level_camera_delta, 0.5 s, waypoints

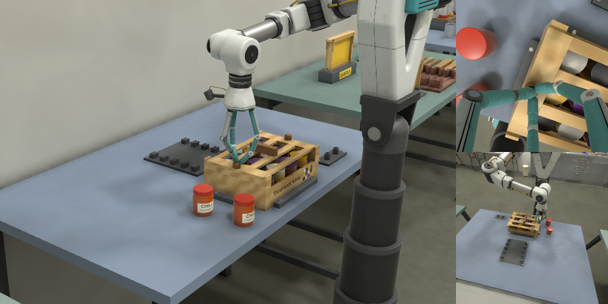R 43 679 1639, 0 100 0, 69 1 72, 4, tips 0 -2 197, 10 5 200, -9 7 201. Base. Camera 800, 1 37 93, 100 -3 0

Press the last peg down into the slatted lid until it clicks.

R500476500500500499502t500492504i497498499m503497499 B500500500
